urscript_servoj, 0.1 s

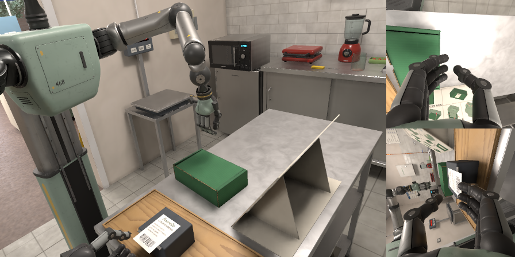R joints 48 71 -90 82 -4 54 -133, 514 -306 987, 30 90 -31, -9 -30 -95, 30, tips 0 -25 145, 23 23 147, 0 23 147, -23 23 146. L joints 106 33 -122 101 -72 2 43, 541 247 1048, 6 17 -98, 38 91 18, 10, tips 0 15 145, 23 -13 147, 0 -13 147, -23 -13 147. Torso joints 884. Base. Camera 917 -616 1516, -43 79 -44, 90 42 -11
servoj([0.8411, 1.2352, -1.5671, 1.4270, -0.0642, 0.9342, -2.3193]) # right
rq_move(194) # right
set_thumb([0.000, -0.025, 0.145]) # right
set_index([0.023, 0.023, 0.147]) # right
set_middle([0.000, 0.023, 0.147]) # right
set_ring([-0.023, 0.023, 0.146]) # right
servoj([1.8548, 0.5841, -2.1356, 1.7637, -1.2591, 0.0305, 0.7421]) # left
rq_move(235) # left
set_thumb([0.000, 0.015, 0.145]) # left
set_index([0.023, -0.013, 0.147]) # left
set_middle([0.000, -0.013, 0.147]) # left
set_ring([-0.023, -0.013, 0.147]) # left
set_torso([0.884])
set_base([0.000, 0.000, 0.0000])

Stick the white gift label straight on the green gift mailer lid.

servoj([0.6502, 1.1099, -1.4595, 1.2295, 0.1419, 1.0995, -2.2441]) # right
servoj([1.8545, 0.5854, -2.1363, 1.7630, -1.2584, 0.0304, 0.7404]) # left
rq_move(236) # left
set_thumb([0.000, 0.014, 0.145]) # left
set_base([0.000, 0.000, -0.0007])
